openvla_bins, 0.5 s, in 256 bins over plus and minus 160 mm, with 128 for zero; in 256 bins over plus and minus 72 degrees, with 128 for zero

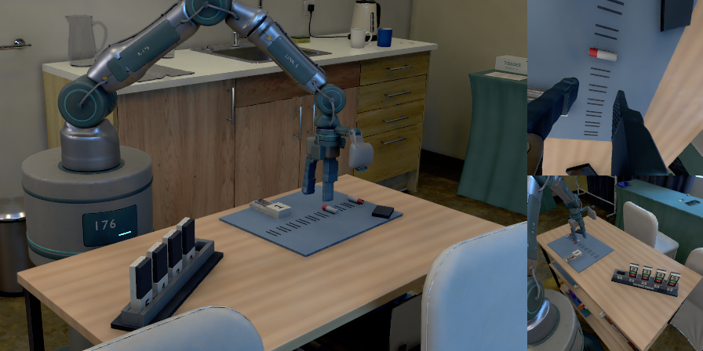R 160 53 1802, -2 98 18, 65 15 -75, 56. Base. Camera 697, 2 -95 -32

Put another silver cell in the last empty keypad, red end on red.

152 136 161 130 122 119 160 128 128 128
